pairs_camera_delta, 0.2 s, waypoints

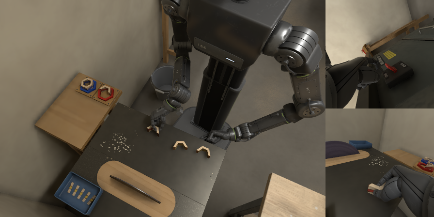R -24 95 1031, -2 86 51, -100 0 -3, 0, tips 12 30 104, 13 47 105, 5 37 56, -8 35 50, -18 34 45. L 218 186 1103, -66 75 -10, 72 59 -35, 0, tips 28 -65 79, 24 -92 102, 4 -33 53, -8 -31 49, -19 -31 46. Base. Camera 1878, -2 -49 -87

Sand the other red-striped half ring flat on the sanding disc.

R: position x=-8 y=+3 z=-27 rotation rx=-0.5 ry=+0.2 rz=+0.5 thumb thumb_x=+0 thumb_y=+5 thumb_z=-1 index index_x=+0 index_y=-4 index_z=-1 middle middle_x=+0 middle_y=+0 middle_z=-1 ring ring_x=+0 ring_y=+0 ring_z=+0 little little_x=+0 little_y=+0 little_z=+0 | L: position x=+0 y=+0 z=+0 rotation rx=+0.0 ry=+0.1 rz=+0.0 thumb thumb_x=+0 thumb_y=-1 thumb_z=+0 index index_x=+0 index_y=+0 index_z=+0 middle middle_x=+0 middle_y=+0 middle_z=+0 ring ring_x=+0 ring_y=-1 ring_z=+0 little little_x=+1 little_y=+1 little_z=+0 | base forward=+0 left=+0 turn_left=+0.0
